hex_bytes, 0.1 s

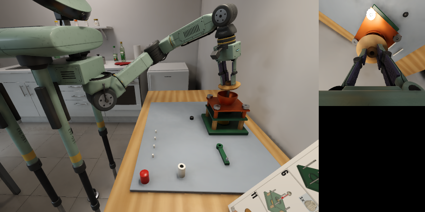R 288 190 600, 22 98 -2, -54 14 83, 26. Base. Camera 429, -2 45 89, 100 4 0

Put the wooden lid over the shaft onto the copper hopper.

7F47F380D7B5858801DD6800800800
